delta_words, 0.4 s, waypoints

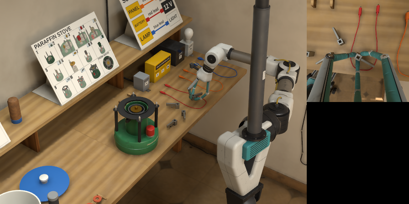R 238 1485 2064, -29 95 13, 82 18 54, 17, tips 0 -13 198, 14 8 199, -14 7 199. Base. Camera 1534, 1 59 80, 100 -2 0

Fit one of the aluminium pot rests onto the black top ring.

R left 36 up 27 near 28 close 15t500507498i487494496m514496495 B500500499
